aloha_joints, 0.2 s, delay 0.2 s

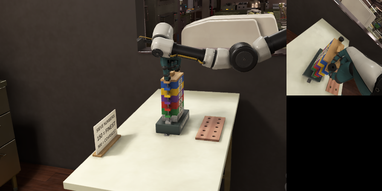R joints 59 2 46 -38 -108 91, 592 -356 1022, 0 0 -100, -24 -97 0, 12, tips 14 28 124, 20 64 125, 6 45 63, -10 43 56, -22 41 51. Torso joints 394. Base. Camera 515 997 1375, 13 -94 -31, -99 -12 -5
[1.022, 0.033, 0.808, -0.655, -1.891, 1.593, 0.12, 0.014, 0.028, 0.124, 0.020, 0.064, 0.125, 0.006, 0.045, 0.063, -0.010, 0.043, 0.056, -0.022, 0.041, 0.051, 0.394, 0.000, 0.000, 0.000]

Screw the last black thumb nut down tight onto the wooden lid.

[1.023, 0.033, 0.809, -0.655, -1.894, 1.591, 0.00, 0.028, 0.056, 0.113, 0.020, 0.038, 0.114, 0.006, 0.045, 0.063, -0.010, 0.043, 0.056, -0.021, 0.041, 0.052, 0.394, 0.000, 0.000, 0.000]
